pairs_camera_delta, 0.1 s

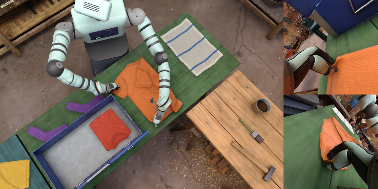R -199 -37 1540, -2 31 95, 88 -44 16, 16, tips 13 25 104, 18 54 105, 4 54 105. L 94 184 1474, -2 31 95, 30 -91 30, 9, tips 12 -26 105, 18 -48 106, 3 -48 105. Base. Camera 1470, 2 -31 -95

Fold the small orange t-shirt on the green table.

R: position x=+0 y=+0 z=+2 rotation rx=+0.0 ry=-0.2 rz=+0.1 grip=-7 thumb thumb_x=+0 thumb_y=+4 thumb_z=+0 index index_x=+0 index_y=-4 index_z=+0 middle middle_x=+0 middle_y=-4 middle_z=+0 | L: position x=+0 y=+0 z=+2 grip=-9 thumb thumb_x=+0 thumb_y=-7 thumb_z=-1 index index_x=+0 index_y=+7 index_z=-1 middle middle_x=+0 middle_y=+5 middle_z=+0 | base forward=+0 left=+0 turn_left=+0.0
